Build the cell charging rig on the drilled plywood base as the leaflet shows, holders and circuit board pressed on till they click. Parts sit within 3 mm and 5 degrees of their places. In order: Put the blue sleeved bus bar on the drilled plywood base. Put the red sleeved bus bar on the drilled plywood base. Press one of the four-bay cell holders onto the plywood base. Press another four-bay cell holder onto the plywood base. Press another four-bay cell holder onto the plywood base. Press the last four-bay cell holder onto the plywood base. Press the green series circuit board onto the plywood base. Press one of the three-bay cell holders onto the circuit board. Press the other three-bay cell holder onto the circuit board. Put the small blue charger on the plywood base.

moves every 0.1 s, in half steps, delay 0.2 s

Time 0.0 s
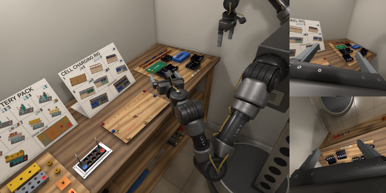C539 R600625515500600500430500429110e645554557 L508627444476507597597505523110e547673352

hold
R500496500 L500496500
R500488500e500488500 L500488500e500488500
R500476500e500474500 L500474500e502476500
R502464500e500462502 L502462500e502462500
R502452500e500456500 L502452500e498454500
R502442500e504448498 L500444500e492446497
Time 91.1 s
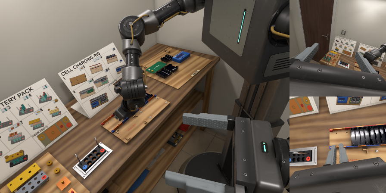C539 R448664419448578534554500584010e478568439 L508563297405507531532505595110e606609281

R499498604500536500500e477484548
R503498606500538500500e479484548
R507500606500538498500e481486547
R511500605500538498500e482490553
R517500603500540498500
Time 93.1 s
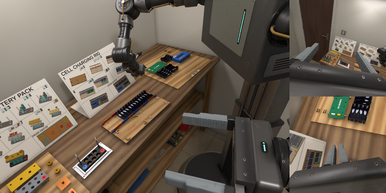C539 R475664509519579559595500470010e471561502 L508563298405507531532505595110e606609281

R574506553500536500500e531502570
R573506545500534500500e533502566
R565508536500528498500e534512560
R556508528500524498500
R546510521500518500500
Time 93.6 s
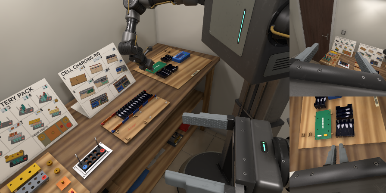C539 R493666524536579550581500441010e479562521 L508563298405507531532505595110e606609281

R537510516500514500500
R529512508500510500500
R520512505500506500500
R512508503
R504504502
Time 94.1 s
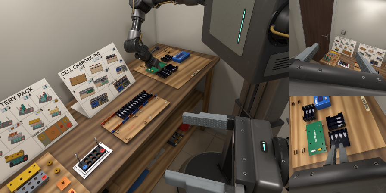C539 R504668529543579544571500429010e485564530 L508563298405507531532505595110e606609282

hold
hold
hold
R504510506
R509522513
R515532519
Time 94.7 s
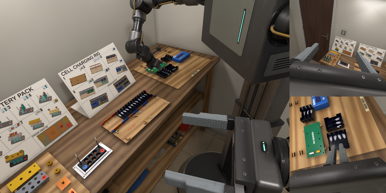C539 R506670529544579543570500429010e486565531 L508563298405507531532505595110e606609282

R517536521
R519536521e519530513
R519534519e519530513
R517528517
R513522513
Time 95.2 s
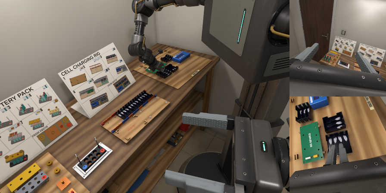C539 R510678534544579543570500429010e489572533 L508563298405507531532505595110e606609281

R511518511
R509516507e510516505
R506510506
hold
hold
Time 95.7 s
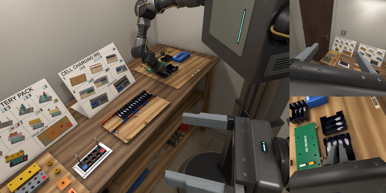C539 R512683537544579543570500429010e491575534 L508563298405507531532505595110e606609281

hold
R500500498500500500490
hold
R500500500
hold
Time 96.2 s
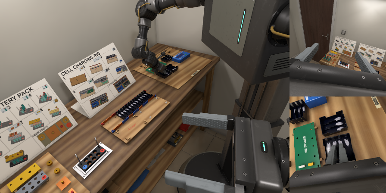C539 R513683537544579543570500429000e491576534 L508563298405507531532505595110e606609281

R500498500
R500484500
R500466500
R494452498500496500500
R486444497500492500500
R459448491500484500500
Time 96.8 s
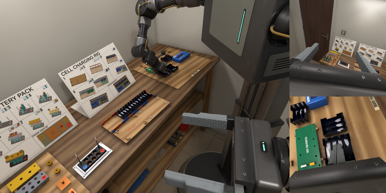C539 R513680537544579543570500429000e492574536 L508563298405507531532505595110e606609281

R435458482500476500500
R416470470500468498500
R409478460500466498500e452486437
R409484452500464500500e445482422
R410486448502462500500e446480415
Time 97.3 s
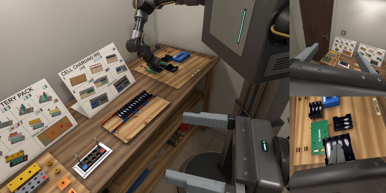C539 R501669533536579549581500441000e487566533 L508563298405507531532505595110e606609281

R412488444502462500500e452486413
R416490438500464500500e460492416
R419494433500464502500
R423496429500462502500
R427496425500462500500
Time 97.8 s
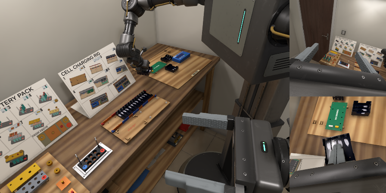C539 R477665518518579559596499472000e474563509 L508563298405507531532505595110e606609281

R430496421500464500500
R434496418500464500500
R436498414500462502500
R442498412500464502500e490496418
R446500409500464500500e495496420
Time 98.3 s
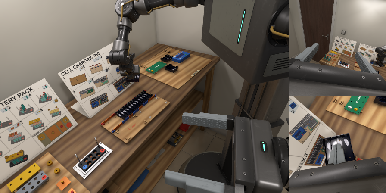C539 R460665501500579562600499501000e470563493 L508563298405507531532505595110e606609281

R450500407500464500500e499500422
R453502403498464500500e501500424
R459502401498464500500
R461502398500464502500
R467502394500464502500
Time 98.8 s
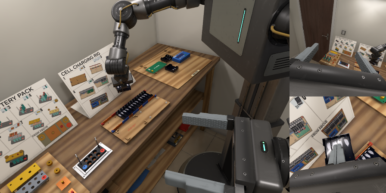C539 R447665478481579558595499532000e469563473 L508563298405507531532505595110e607609282

R471506394500464500500
R479508393500466500500
R483510393500468500500
R489512399498470502500
R494514412498474502500
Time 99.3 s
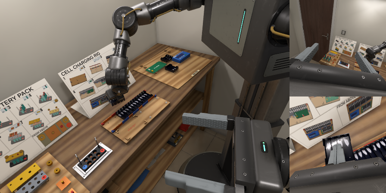C539 R439666451464579550580499559000e472565454 L508563298405507531532505595110e606609281

R499518428498480500500
R500520444500484500500e520528469
R503524458500488500500e519534479
R504526472500492500500e515536491
R503524482e512532497
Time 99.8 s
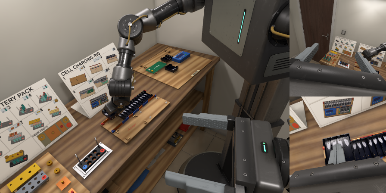C539 R438670429454579541566500575000e479572440 L508563297405507531532505595110e606609281

R502522494e508528503
R500514500
R498506502
R500502500
hold
